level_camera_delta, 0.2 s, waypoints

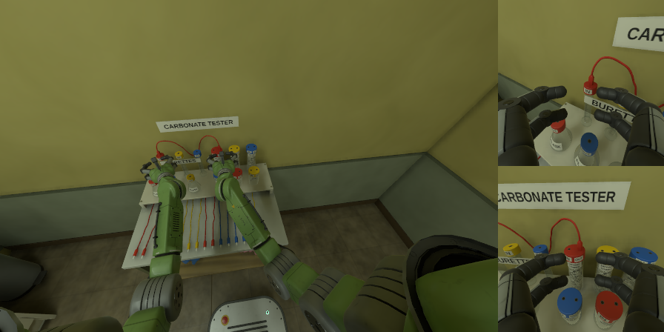R -131 547 580, -23 25 94, 97 -2 24, 38, tips 18 -27 130, 18 27 130, -18 27 130, -18 -27 130. L -425 551 539, -59 22 77, 79 0 61, 39, tips 18 28 131, 18 -27 131, -18 -27 130, -18 27 130. Base. Camera 827, 0 73 69, 100 0 0

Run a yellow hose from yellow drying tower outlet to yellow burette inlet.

R523545457482503498501t500500500i500501500m500500500r500500500 L529538460483502488499t500499500i500499500m500499501r500501501 B500500500
